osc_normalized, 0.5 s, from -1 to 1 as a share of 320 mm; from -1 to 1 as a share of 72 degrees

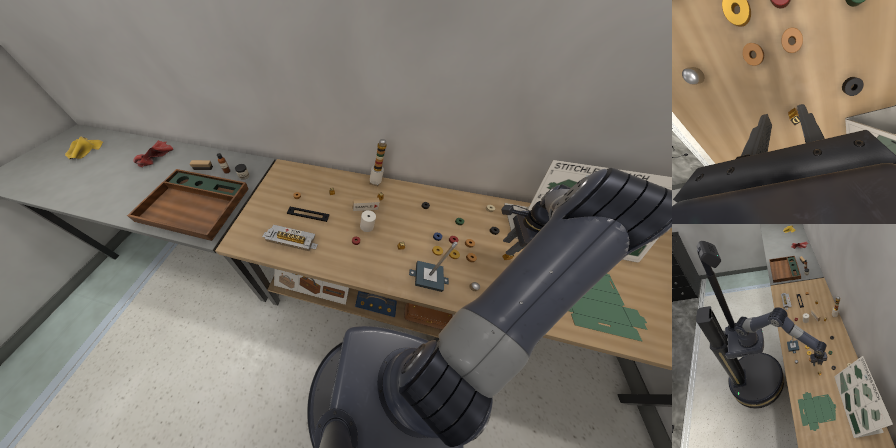R 542 -309 88, 0 0 -100, 100 -2 0, 40. Base. Camera 13 170 745, 58 14 -80, 24 -97 0

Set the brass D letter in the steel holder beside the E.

[0.016, -0.122, -0.076, 0.000, 0.000, 0.000, 0.27, 0.000, 0.000, 0.000]
